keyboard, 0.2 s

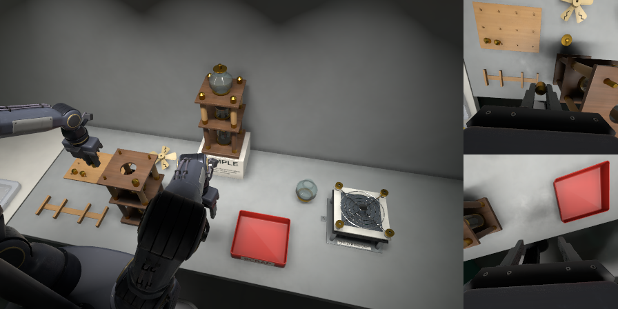R -113 836 477, 0 100 0, 91 0 -41, 70. L -516 832 671, 0 100 0, 98 0 -22, 21. Base. Camera 1887, -2 77 64, 100 2 0

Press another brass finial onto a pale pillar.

L> d21 r33 s24 e6 x21
